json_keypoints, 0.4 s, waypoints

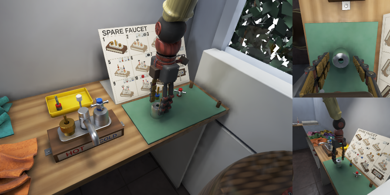R 534 81 927, 0 0 -100, 94 35 0, 63. Camera 57 256 1350, 76 -20 -62, -19 -98 9
{"arm": {"points": [533.9, 81.2, 1047.0, 495.4, 66.3, 926.9, 573.1, 95.8, 927.1]}}

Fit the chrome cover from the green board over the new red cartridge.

{"arm": {"points": [532.4, 79.8, 1038.5, 504.2, 68.9, 918.2, 563.2, 91.3, 918.9]}}
